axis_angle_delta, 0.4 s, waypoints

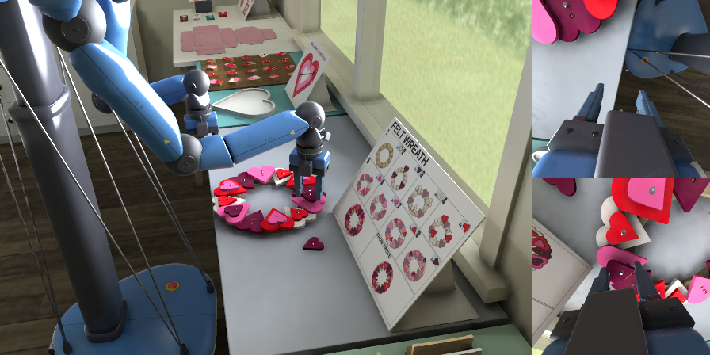R 548 -97 52, 0 0 -100, -91 42 0, 46. L 260 140 68, 0 0 -100, -99 -11 0, 61. Base. Camera 392 -1194 795, 3 85 -53, 100 -7 -4

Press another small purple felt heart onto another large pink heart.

right position: 0.0 0.0 -2.2; gripper: 4.3
left position: 0.0 0.0 0.0; rotation: 0.46 0.44 -0.77 0.1
